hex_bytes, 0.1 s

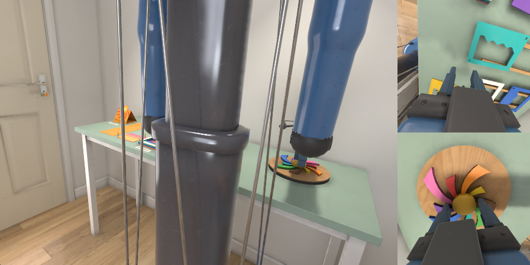R 441 332 819, 0 100 0, -26 0 -97, 68. L -2 310 939, 0 100 0, 47 0 88, 37. Base. Camera 379, 2 28 96, 100 -6 0

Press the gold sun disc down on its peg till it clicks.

8008008008008008002C08008008008008008009A0800800800
